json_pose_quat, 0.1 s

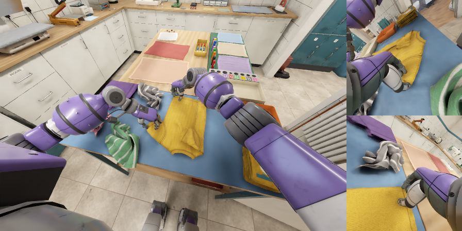R 613 98 16, 0 0 -100, 64 77 0, 30, tips 15 25 124, 21 70 125, 4 70 125, -13 72 122. L 383 183 16, 0 0 -100, -24 97 0, 28, tips 15 -26 124, 21 -70 125, 4 -68 125, -13 -64 122. Base. Camera 120 15 501, 58 13 -80, 21 -98 0
{"right": {"position": [0.613, 0.098, 0.016], "rotation": [0.002, 0.341, 0.940, 0.001], "gripper": 0.030, "thumb": [0.015, 0.025, 0.124], "index": [0.021, 0.070, 0.125], "middle": [0.004, 0.070, 0.125], "ring": [-0.013, 0.072, 0.122]}, "left": {"position": [0.383, 0.183, 0.016], "rotation": [0.001, 0.121, -0.993, 0.000], "gripper": 0.028, "thumb": [0.015, -0.026, 0.124], "index": [0.021, -0.070, 0.125], "middle": [0.004, -0.068, 0.125], "ring": [-0.013, -0.064, 0.122]}, "base": [0.000, 0.000, 0.000]}

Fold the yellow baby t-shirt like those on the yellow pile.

{"right": {"position": [0.613, 0.097, 0.013], "rotation": [0.001, 0.341, 0.940, 0.000], "gripper": 0.034, "thumb": [0.015, 0.023, 0.125], "index": [0.021, 0.071, 0.125], "ring": [-0.013, 0.070, 0.122]}, "left": {"position": [0.383, 0.183, 0.015], "rotation": [0.001, 0.121, -0.993, -0.001], "thumb": [0.015, -0.027, 0.124]}}
